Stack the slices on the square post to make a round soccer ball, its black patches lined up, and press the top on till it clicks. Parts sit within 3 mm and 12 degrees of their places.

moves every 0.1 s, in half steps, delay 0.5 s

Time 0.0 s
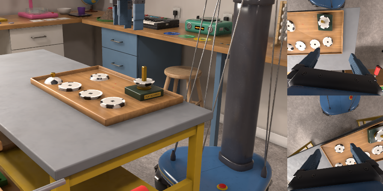C520 R476559611500600500547500412094e534524660 L489545515500600500547500412094e555511552

hold
B502500504
B507500516
B514501531
B521502544
B526503555
B529503563
B530503567
B530503567
B528504563
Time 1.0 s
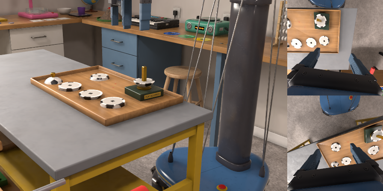C520 R475559602500600499553500415094e530524656 L494545507500600500553500415094e556511549

B525503555
B520502545
B514501531
B507500516
hold
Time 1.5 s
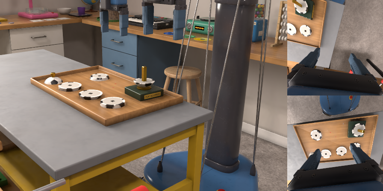C520 R472559564500600500572500431094e514524632 L513545476500600500572500431094e565511534

hold
hold
hold
hold
hold
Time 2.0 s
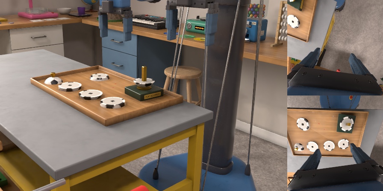C520 R475559545500600500580500440094e507524615 L527546463500600500580500440094e572511525

hold
hold
hold
R498502501
R489520497500494500500
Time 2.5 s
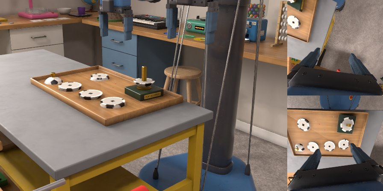C520 R475559545500600500580500440094e507524615 L527545464500600500580500440094e572511526

R478538493500486500500
R469552492500480500500
R463562490500474500500
R461564491500472500500
R461564491498472501500
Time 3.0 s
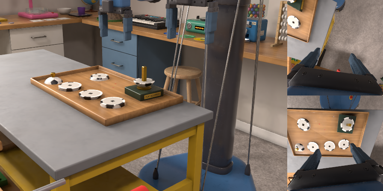C520 R475560546500600500580500441094e507524615 L527545464500600500580500440094e571511525

R461564491498472501500
R463564490500472500500
R463564490501474502500
R463560490499476503500
R471548493498480501500
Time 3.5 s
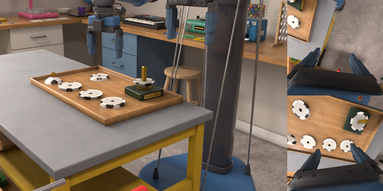C520 R465576543501600500592500460094e505523613 L527545464500600500580500440094e571511525

R482532496498486501500
R492514497
R497504499
R500500500500500500500
hold
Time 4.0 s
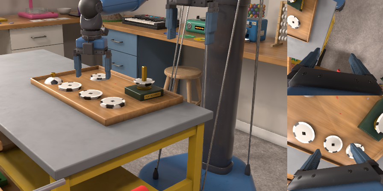C520 R455594541500600500599500483094e499521607 L527545464500600500580500440094e571511525

R500502500
R500524500
R500544500
R500544500
R500534500
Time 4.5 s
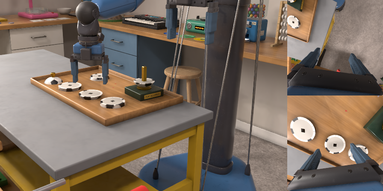C520 R453597540500600500599500488094e497520605 L527545464500600500580500440094e571511525

R500524500
R502516499
hold
hold
R500498500500500500482
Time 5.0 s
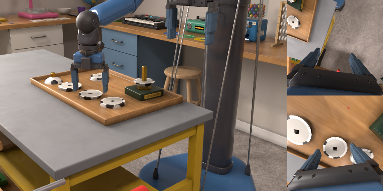C520 R453606540500600500599500488094e495519602 L527545464500600500580500440094e571511525

hold
R500500500
hold
hold
hold
R500496500
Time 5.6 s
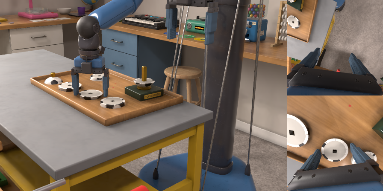C520 R454608540500600500599500488094e495519601 L527545464500600500580500440094e571511525

R501480502500500500495
R505460502
R518440504500506500500
R532426506500514500500
R551422507500522500500
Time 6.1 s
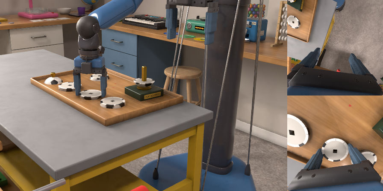C520 R454608540500600500599500488080e495519601 L527545464500600500580500440094e571511525

R570424508502528499500
R585436512502530499500
R592448512500530500500
R598462514499530498500
R601474515501530497500
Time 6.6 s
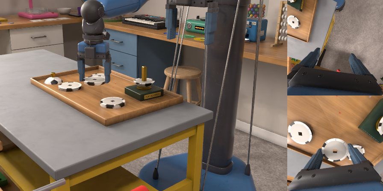C520 R459593541500600499598500481080e499521607 L527545464500600500580500440094e571511525

R593488514501530497500
R581502512501528497500
R558514508499522498500
R534518505500516500500
R515512503
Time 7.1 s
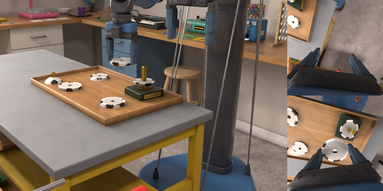C520 R483579544499600500589500454080e509524618 L527545464500600500580500440094e571511525

hold
hold
R500500500
hold
R503502501
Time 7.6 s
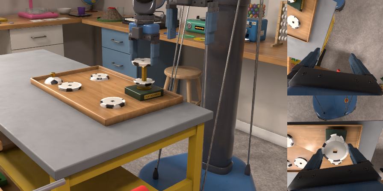C520 R499580546500600500577500437080e513525624 L527545464500600500580500440094e571511525

R503504501500502500500
R501508502
R500508500
R500508500
R500510500
R500510500
R500510500
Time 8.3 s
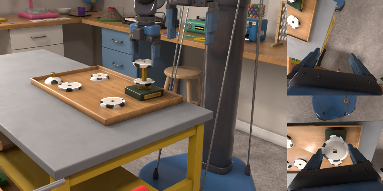C520 R500581546500600500577500436080e513525625 L527545464500600500580500440094e571511525

R500510500
R500510500
R500510500
R500508500
R501508502
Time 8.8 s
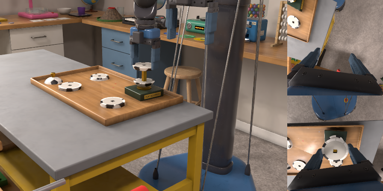C520 R500584546500600500577500436080e513525625 L527545464500600500580500440094e571511525

R501510502
R500510500
R500510500
R500510500
R500510500
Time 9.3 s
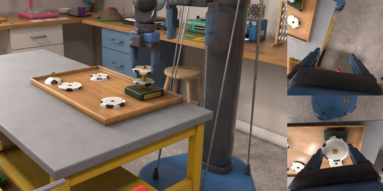C520 R500587546500600500577500436080e513525624 L527545464500600500580500440094e571511525

R500508500
R500508500
R500510500
R501510502
R501510502
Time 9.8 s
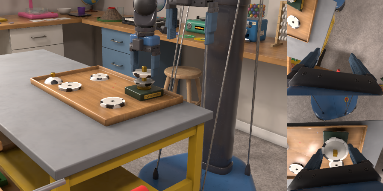C520 R500590546500600500577500436080e513525624 L527545464500600500580500440094e571511525

R500510500
R502510499
R502508499
hold
hold
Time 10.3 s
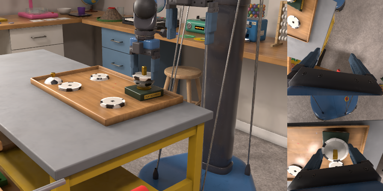C520 R500593546500600500577500436080e513525624 L527545464500600500580500440094e571511525

R501500502
hold
R501500502500500500514
hold
hold
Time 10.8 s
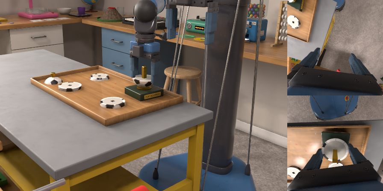C520 R500595546500600500577500436080e513525624 L527545464500600500580500440094e571511525

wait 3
R499496498
R497476499
R496452500500498500500
R480434506500490500500
R458426511500482500500
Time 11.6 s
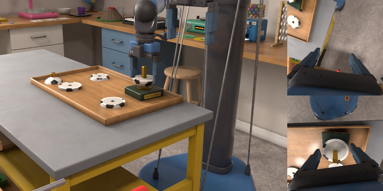C520 R500595546500600500577500436094e513525624 L527545464500600500580500440094e571511525

R431444516500472500500
R411472520502466499500
R399494522502462499500
R396506521501462502500
R399514522501462502500
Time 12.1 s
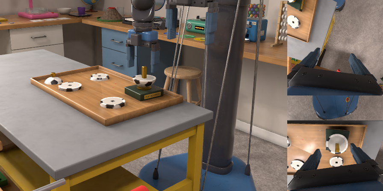C520 R496584547500600500580500440094e513525625 L527545464500600500580500440094e571511525

R399518524501462502500
R399522522499462503500
R399528522501462502500
R403534522501462502500
R407538520501462502500
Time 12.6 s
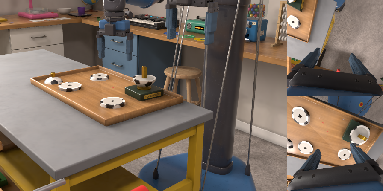C520 R471579552501600500595499470094e510525623 L527545464500600500580500440094e571511525

R417542519501462502500
R433544515498466501500
R455540510498474501500
R476530506501480502500
R490516503
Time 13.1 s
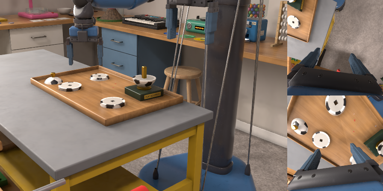C520 R445587559501600500600499505094e501523616 L527545464500600500580500440094e571511525

hold
hold
R501500502
R501506502
R500526500500498500500
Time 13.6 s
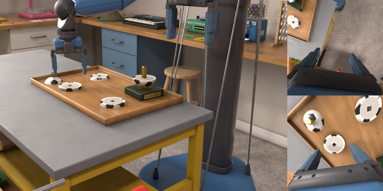C520 R431597562501600500595499531094e491520611 L527545464500600500580500440094e571511525

R500544500
R500544500
R499534498
R500524500
R501516502498500501484
R500506500
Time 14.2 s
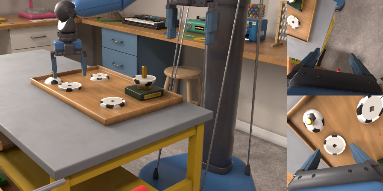C520 R431600562500600500595500531094e491520611 L527545464500600500580500440094e571511525

hold
hold
hold
hold
hold
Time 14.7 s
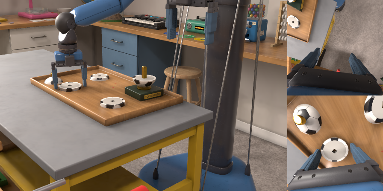C520 R431609562500600500595500531094e488519609 L527545464500600500580500440094e571511525

hold
R500496500
R503480501500500500494
R508460498500504500500
R523442497500518500500
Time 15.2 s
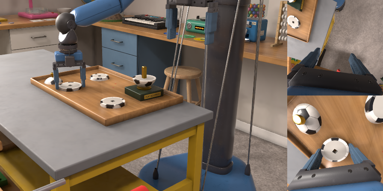C520 R431609562500600500595500531083e488519609 L527545464500600500580500440094e571511525

R539430493500536500500
R558432490502554499500
R573438484502568499500
R585450480499576498500
R591460479499576498500
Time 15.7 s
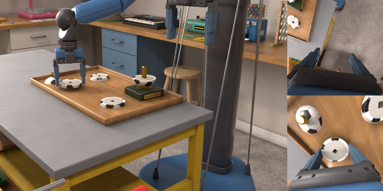C520 R432602561500600499596500528083e493521611 L527545464500600500580500440094e571511525

R594468482501576497500
R596476481501576497500
R597482478499576498500
R599486477499576498500
R600492479499576498500
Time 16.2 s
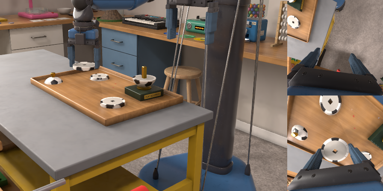C520 R448587558499600500597501477083e503524617 L527545464500600500580500440094e571511525

R598496480499576498500
R592500481499574498500
R581504482499568498500
R561506486499554498500
R540508490499538498500
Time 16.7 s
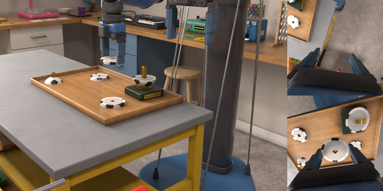C520 R474580552499600500558500419083e510525623 L527545464500600500580500440094e571511525

R520506494499522498500
R506502499
hold
hold
hold
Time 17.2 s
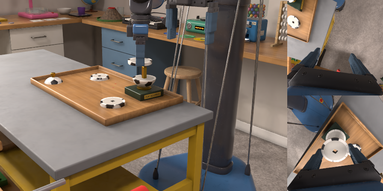C520 R497580547499600500498500400083e513525625 L527545464500600500580500440094e571511525

R502502499
R502506499503498501500
R502508499
R500508500500500500500
R500510500
R500510500
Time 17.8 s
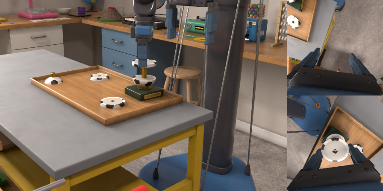C520 R499581546500600499488500401083e513525625 L527545464500600500580500440094e571511525

R501510502
R501508502
R501508502
R501510502
R501510502
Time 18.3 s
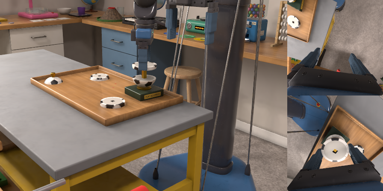C520 R500584546500600500489500401083e513525624 L527545464500600500580500440094e571511525

R501510502
R500510500
R500508500
R502508499
R502508499
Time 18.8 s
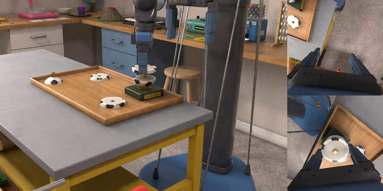C520 R500587546500600500489500401083e513525624 L527545464500600500580500440094e571511525

R501510502
R501510502
R501510502
R501508502
R501508502
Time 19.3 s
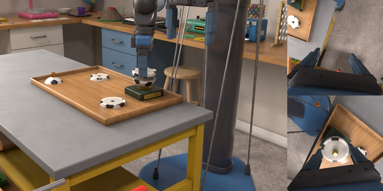C520 R500589546500600500489500401083e513525624 L527545464500600500580500440094e571511525

R500508500
hold
hold
R501500502500500500511
hold
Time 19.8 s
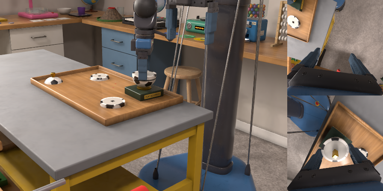C520 R500592546500600500489500401083e513525624 L527545464500600500580500440094e571511525

hold
hold
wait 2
R499496498
R498476496
R492458493
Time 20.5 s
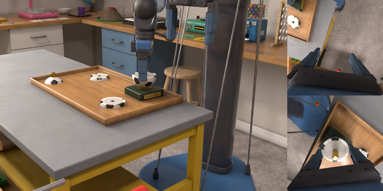C520 R500593546500600500489500401083e513525624 L527545464500600500580500440094e571511525

R474460476500496500500
R455472458500492500500
R446490449500488500500
R444506446500484500500
R444516446500482500500
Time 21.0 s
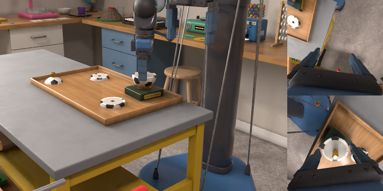C520 R499591545500600500489500401094e513525624 L527545464500600500580500440094e571511525

R445522448500482500500
R449534455500484500500
R456542460498486501500
R472540472499488503500
R485530485499492503500
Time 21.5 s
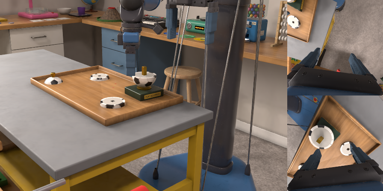C520 R486586533500600500499500400094e507522608 L527545464500600500580500440094e571511525

R495516496498496501500
hold
L501498502
R501500502500500500500
hold
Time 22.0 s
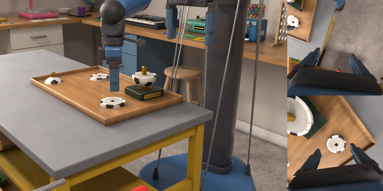C520 R475595523500600501512500401094e501518596 L527545464500600500580500440094e571511525

R500504500
R499524498
R500542500
R500544500
R500534500
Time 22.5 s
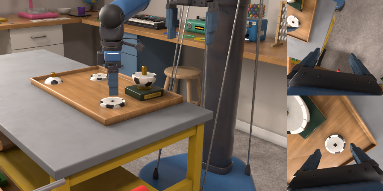C520 R474597523500600500514500401094e501517595 L527545464500600500580500440094e571511525

R500524500
R500514500500500500484
R500506500
hold
hold
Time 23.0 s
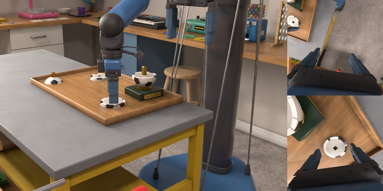C520 R474606522500600500514500401094e499515591 L527545464500600500580500440094e571511526

hold
hold
R501496502
R501480502
R502460504500496500500
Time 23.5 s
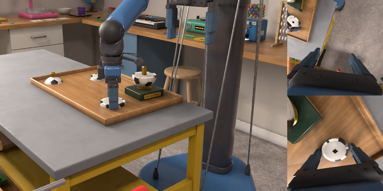C520 R474609522500600500514500401094e499515589 L527545464500600500580500440094e571511526

R506442506500482500500
R513430511500464500500
R521426518500444500500
R527430526502430499500
R537440535502424499500
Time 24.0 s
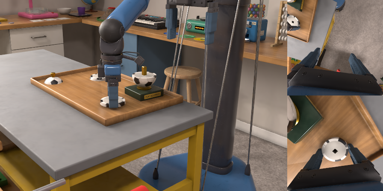C520 R474607522500600500514500401082e499515591 L527545464500600500580500440094e571511526

R545450542502422499500
R550462548500422500500
R555474552500424500500
R558488555502426499500
R555498552502430499500
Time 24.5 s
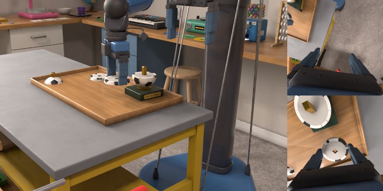C520 R479587527500600500558500419082e505521604 L527545464500600500580500440094e571511525

R542508541502446499500
R527512526500462500500
R513508511500480500500
hold
hold
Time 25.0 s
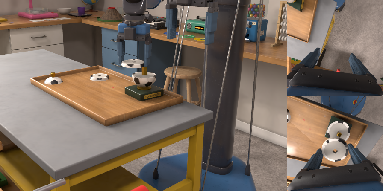C520 R493579539500600500596500471082e511524617 L527545464500600500580500440094e571511525

R500500500500500500500
hold
R503504501
R503508501
R500510500
